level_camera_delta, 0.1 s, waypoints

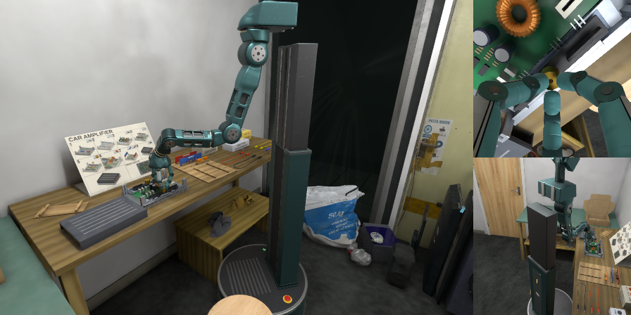R -341 516 1014, 1 100 0, 90 -1 -43, 10, tips 0 -13 153, 12 7 154, -11 6 152. Base. Camera 1422, 0 35 94, 100 0 0

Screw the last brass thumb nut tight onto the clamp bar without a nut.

R499508501500489501499t500499500i499499499m499500500 B500500500
